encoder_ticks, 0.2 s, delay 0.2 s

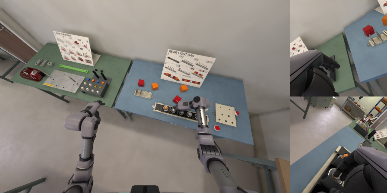R joints 14 18 77 56 -88 -84, 458 -295 64, 0 4 -100, 17 98 4, 24, tips 16 30 123, 22 69 125, 5 69 123, -11 40 66, -27 38 59. L joints -10 14 132 10 -84 10, 401 309 232, 0 0 -100, -100 0 0, 96, tips 15 12 123, 26 -105 124, 5 -106 125, -16 -106 122, -40 -102 103. Torso joints 652. Base. Head 0 66. Camera 220 0 892, 41 0 -91, 0 -100 0
2209,2250,2922,2688,1047,1090,24,16,30,123,22,69,125,5,69,123,-11,40,66,-27,38,59,1929,2211,3548,2158,1098,2157,96,15,12,123,26,-105,124,5,-106,125,-16,-106,122,-40,-102,103,652,0,0,2048,2049,2797

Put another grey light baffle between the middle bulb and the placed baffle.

2189,2241,3043,2669,1015,1203,44,15,17,125,23,70,126,5,73,126,-11,40,66,-27,38,59,1928,2214,3548,2160,1098,2159,96,15,12,123,26,-105,124,5,-106,125,-16,-106,122,-40,-102,103,652,0,0,2048,2049,2797
